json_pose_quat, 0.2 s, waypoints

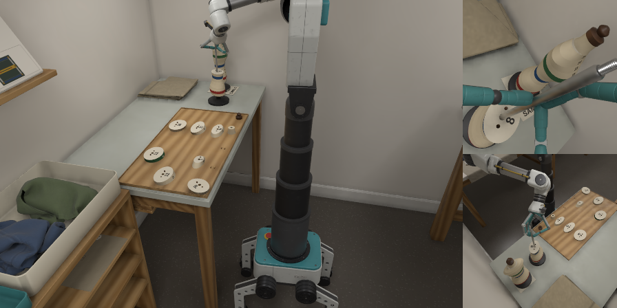R 433 -677 1089, 24 -73 -64, -89 -43 14, 5, tips 0 -14 166, 6 4 166, -3 3 167. Base. Camera 44 1159 1652, 15 -83 -55, -99 -16 -3
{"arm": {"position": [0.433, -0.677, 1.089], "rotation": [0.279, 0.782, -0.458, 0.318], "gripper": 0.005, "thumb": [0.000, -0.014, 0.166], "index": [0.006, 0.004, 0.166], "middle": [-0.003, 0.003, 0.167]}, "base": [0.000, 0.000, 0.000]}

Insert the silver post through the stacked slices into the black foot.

{"arm": {"position": [0.433, -0.677, 1.083], "rotation": [0.278, 0.783, -0.458, 0.317], "gripper": 0.000, "thumb": [0.000, -0.008, 0.163], "index": [0.001, 0.001, 0.162], "middle": [0.002, -0.004, 0.162]}}
